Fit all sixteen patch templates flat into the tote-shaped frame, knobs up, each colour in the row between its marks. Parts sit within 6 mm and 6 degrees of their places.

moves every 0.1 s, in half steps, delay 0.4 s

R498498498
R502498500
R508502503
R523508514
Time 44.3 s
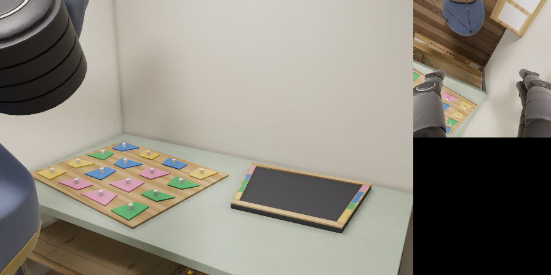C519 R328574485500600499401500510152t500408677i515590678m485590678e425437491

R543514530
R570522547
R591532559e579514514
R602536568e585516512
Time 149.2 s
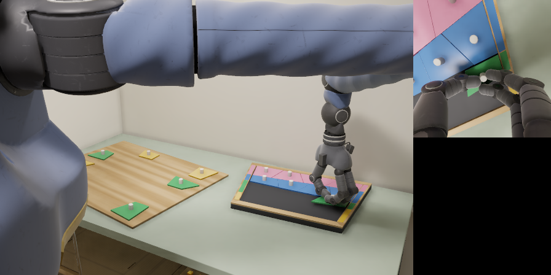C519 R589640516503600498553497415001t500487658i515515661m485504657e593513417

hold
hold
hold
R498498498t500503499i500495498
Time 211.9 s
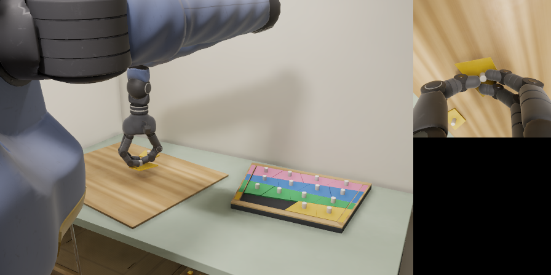C519 R449633565496600497409495458001t500486658i515514661m485505657e538504512

R620498441500496498500e584496404
R618498441e578498399
R620496441498496500500e572502397
R620496441498496500500e567504394
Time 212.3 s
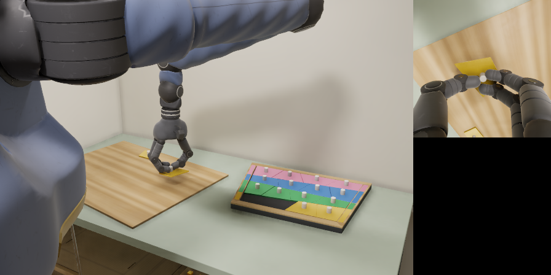C519 R475633552496600496411495455001t500486658i515514661m485505657e559503493

R622496444500496498500e561504391
R618500441498496498500e555510393
R614496443e548506394
R608496448500498498500e538508403
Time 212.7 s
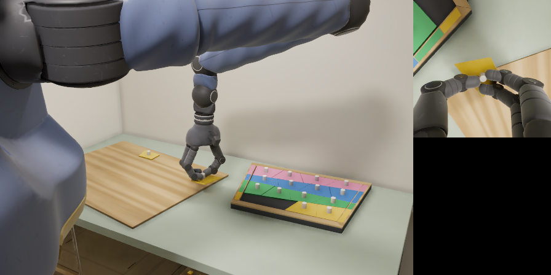C519 R505632539496600496412494453001t500486658i515514661m485505657e576502469

R599498451500496498500e531512411
R584498458e523512424
R570496465
R551500473498498498500
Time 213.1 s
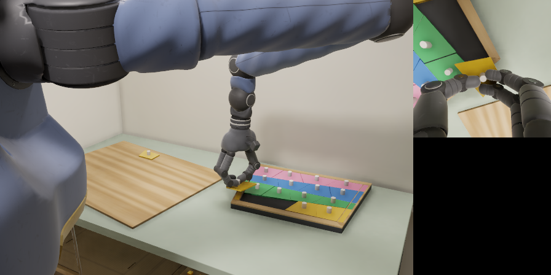C519 R528633528496600496413494451001t500486658i515514661m485505657e586503446

R538504480
R523508488
R513510491
R505512494
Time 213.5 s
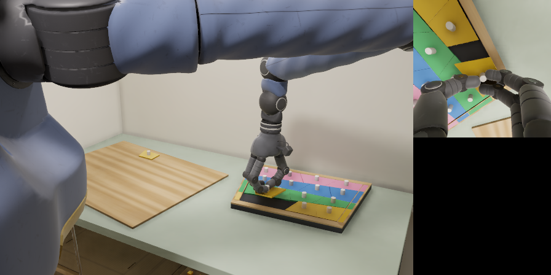C519 R545633519496600496414494449001t500486658i515514661m485505657e591505431

R500512496
R496508500
R496504500
hold
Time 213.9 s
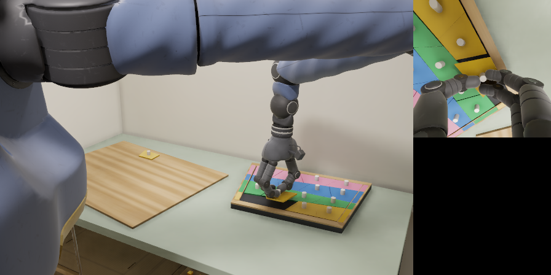C519 R551635517496600495414495448001t500486658i515514661m485505657e591507429

hold
hold
hold
hold
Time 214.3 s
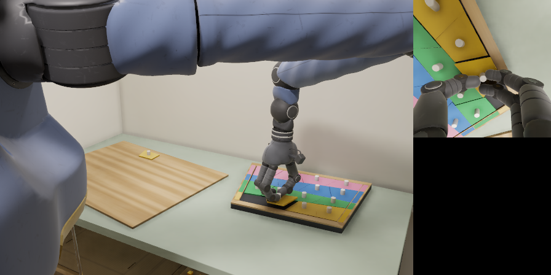C519 R550638517497600495414495449001t500486658i515514661m485505657e591507430

R498502498502500498500
R498506498502500496500
R498508496
R498508498t500505498i500491495
R500506498
R500502500
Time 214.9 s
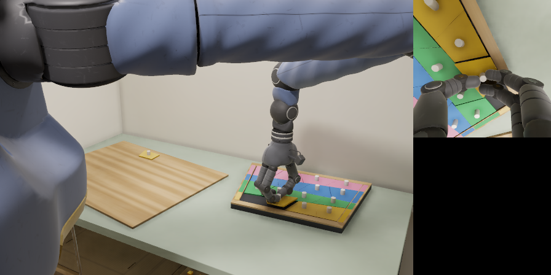C519 R551639517498600496414496448001t500486658i515514661m485505657e591507430

R500502500
R500502498
hold
hold
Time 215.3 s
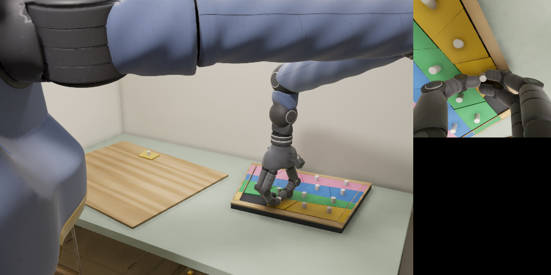C519 R551641517498600496414497448001t500486659i515514661m485505657e591508431

hold
Rt500502499i500495498
R498498498t500499500i500499500
R498496498t500498500i500501500m500502500
Rt500497500i500503500m500503500
Rt500496500i500504500m500505500
R498492500t500492500i500508500m500512501
R498484500t500490500i500507499m500514502
R494474501t500494500i500504499m500512502
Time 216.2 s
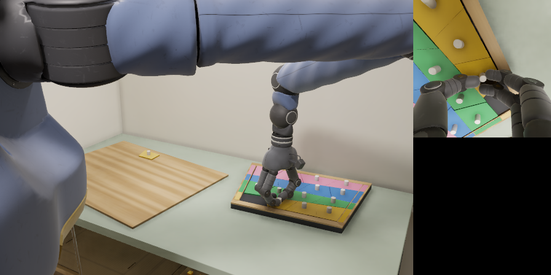C519 R551641517498600496414497448004t500484659i515516661m485506657e591508430

R483466510500498500500t500498500e497486512
R467464525500494500500t500501500
R443472549500490500500m500502501
R421484569498488500500
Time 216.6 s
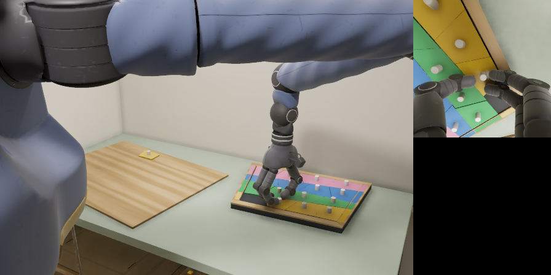C519 R551639518498600497414497448023t500475659i515523660m485519659e591508430

R406492583498486500500e458486623
R397496588500484500500e447484630
R395496590502484500500e442488625
R395496588502484500500e436494620
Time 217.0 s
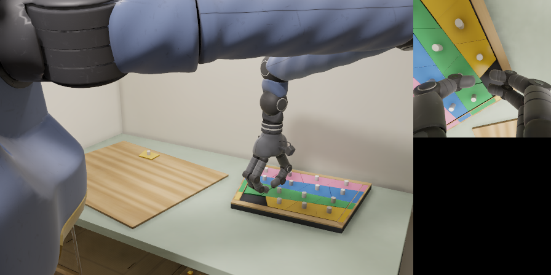C519 R540633527498600496418496443024t500476659i515523660m485522660e587504443

R395496590500484500500e430498618
R395494592502484500500e427500609
R395496590502484502500e419502607
R397496590500484502500
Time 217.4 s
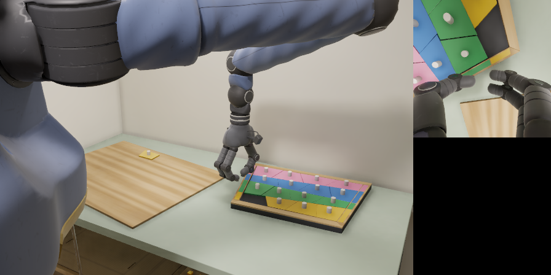C519 R518633547499600495425496434024t500476659i515523660m485522660e575500471

R395496590502484500500
R395498588502484500500
R395496590502484500500e401506587
R397494590502484500500e389504586
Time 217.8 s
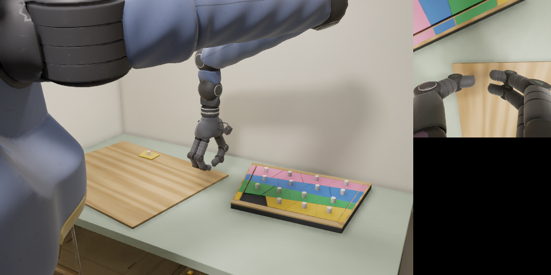C519 R496633568499600495434495425024t500476659i515523660m485522660e557500495

R397494590502484500500e386504579
R399496589502484500500
R406496581502484500500
R414496574502486500500
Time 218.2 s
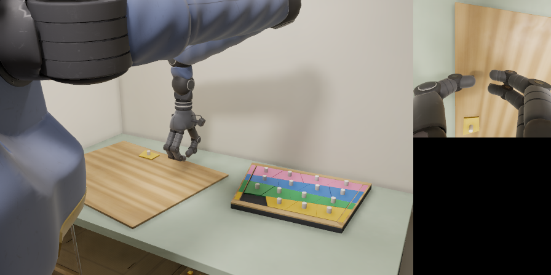C519 R470633590499600494445495417024t500476659i515523660m485522660e535501515

R426496563502490500500
R439498550502492500500
R452500538504492500500
R465502529504494500500
